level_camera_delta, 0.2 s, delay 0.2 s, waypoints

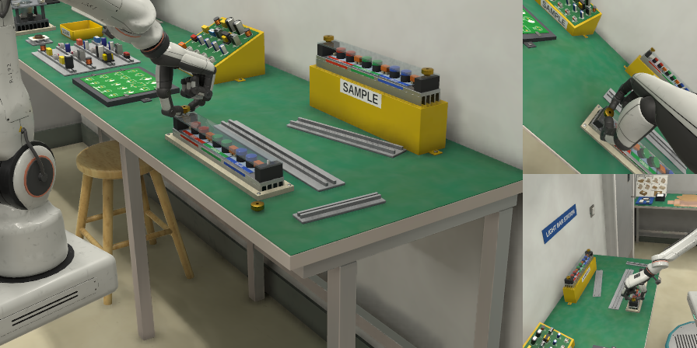R -186 627 1812, 3 100 3, 73 -4 68, 7, tips 24 47 154, 26 86 157, 9 64 89, -14 61 79, -31 59 72. Base. Camera 688, -1 39 92, 100 3 0

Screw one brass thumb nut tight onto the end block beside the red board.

R496501499500547499493t501505499i501494498m500500500r500500500l501500500 B500500500
